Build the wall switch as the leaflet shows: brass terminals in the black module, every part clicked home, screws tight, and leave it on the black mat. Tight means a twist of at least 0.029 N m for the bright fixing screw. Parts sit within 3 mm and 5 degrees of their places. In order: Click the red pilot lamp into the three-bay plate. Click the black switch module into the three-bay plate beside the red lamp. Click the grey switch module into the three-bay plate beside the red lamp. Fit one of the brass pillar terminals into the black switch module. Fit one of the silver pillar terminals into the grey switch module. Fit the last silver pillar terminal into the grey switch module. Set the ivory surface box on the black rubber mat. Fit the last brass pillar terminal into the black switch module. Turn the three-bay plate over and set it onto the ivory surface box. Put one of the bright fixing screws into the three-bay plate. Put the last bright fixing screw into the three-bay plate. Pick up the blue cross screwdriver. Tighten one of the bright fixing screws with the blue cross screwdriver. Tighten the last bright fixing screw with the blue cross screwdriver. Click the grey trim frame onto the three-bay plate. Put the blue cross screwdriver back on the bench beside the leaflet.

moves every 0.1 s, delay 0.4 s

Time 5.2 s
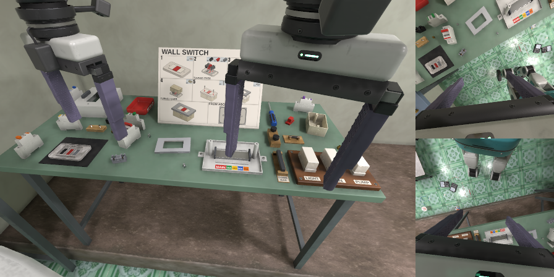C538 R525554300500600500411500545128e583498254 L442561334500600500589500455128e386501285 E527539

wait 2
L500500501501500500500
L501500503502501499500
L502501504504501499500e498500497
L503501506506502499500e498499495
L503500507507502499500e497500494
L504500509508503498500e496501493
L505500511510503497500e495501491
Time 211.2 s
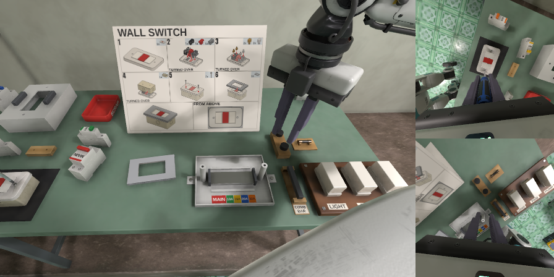C548 R542581324500600500569500428026e613525303 L388580306500600500434500575025e379516231 E475548

L500501500500447500500
L500500500500447500500
L500499500500447500500
L500500500500447500500e502493500
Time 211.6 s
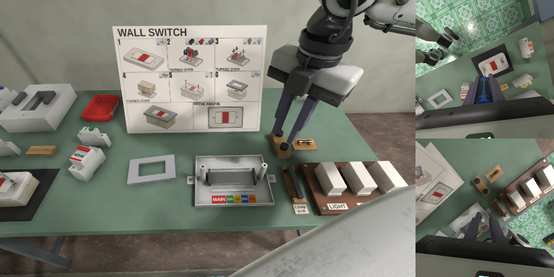C548 R542581324500600500569500428026e613525303 L388580306500600500400500504025e380514231 E475548

L500500500500447500500
L500499500500447500500
L500500500500447499500
L500500500500447499500
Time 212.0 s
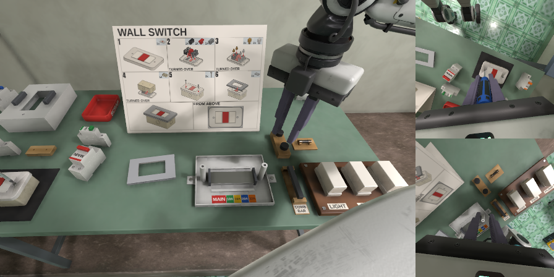C548 R542581324500600500569500428026e613525303 L388580306500600500435500424025e380512231 E475548

L500500500499446500500e504492501
L500500500499450500500
R500500500 L500503500500469500500
L500506500
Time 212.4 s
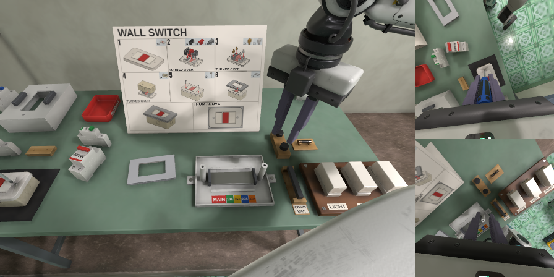C548 R542581324500600500569500428026e613525303 L388580306500600500499500400025e381511231 E475548

hold
L500503500
hold
hold
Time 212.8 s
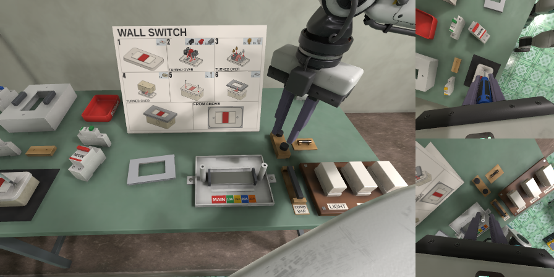C548 R542581324500600500569500428026e613525303 L388581306500600500554500416025e382509231 E475548

L500503500500521500500
L500503500500542500500
L500503500500550500500
L499503500500550500500
L499503500500551500500e498504499
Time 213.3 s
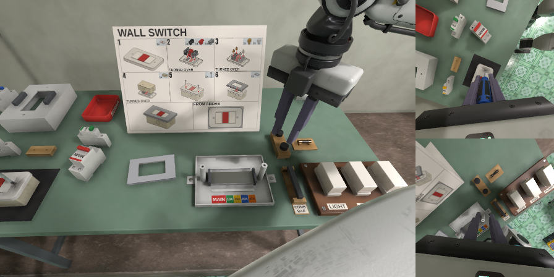C548 R542581324500600500569500428026e613525303 L388581306500600500551500414025e381509231 E475548

L499503500500551499500
L500503500500551500500
L500503500501551500500
L500503500501551500500
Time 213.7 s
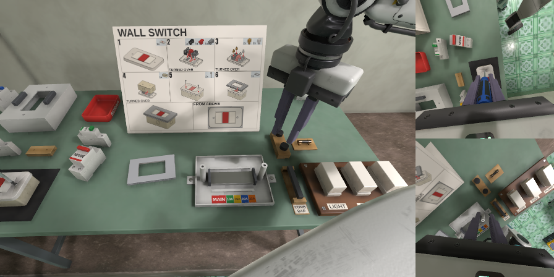C548 R542581324500600500569500428026e613525303 L388581306500600500472500404025e381512231 E475548

L500503500500551500500
L500503501500551500500e499504499
L500503500500551499500
L500503500500551499500
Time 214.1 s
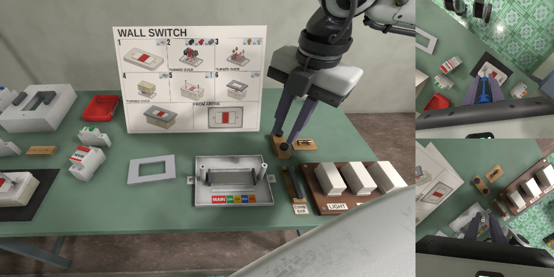C548 R542581324500600500569500428026e613525303 L388581306500600500419500442025e380514231 E475548

L500503500500551500500
L500503500501551500500e498504499
L500503500500551499500
L500503500500551499500
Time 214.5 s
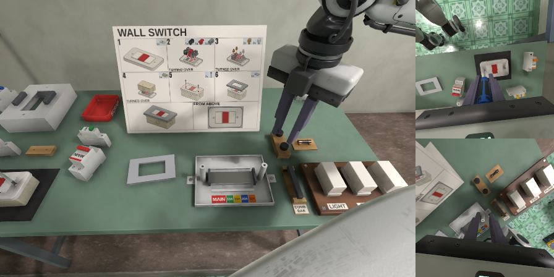C548 R542581324500600500569500428026e613525303 L388581306500600500403500522025e379516232 E475548

L500503500500547500500
L500503499500530500500
hold
L499503499499503500500
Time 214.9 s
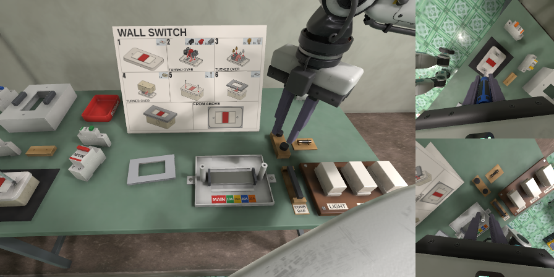C548 R542581324500600500569500428026e613525303 L388581306500600500444500583025e379517231 E475548

hold
hold
L500499500
L500496500
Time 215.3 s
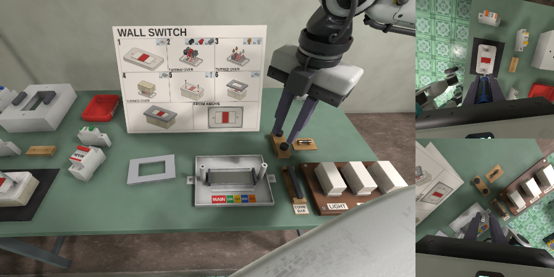C548 R542581324500600500569500428026e613525303 L388581306500600501467499595025e378518231 E475548

L504495500501501505500e503490501
L508498499501501511500e504488501
L510500499501500514500
L510501499501500513500
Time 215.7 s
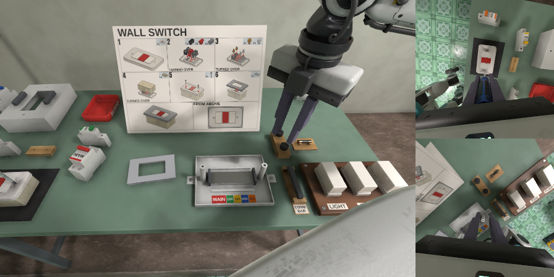C548 R542581324500600500569500428026e614525303 L389580306499600500468500595025e379518232 E475548

L510502498501501513500
L509501498501501512500
L505500499501501507500
hold
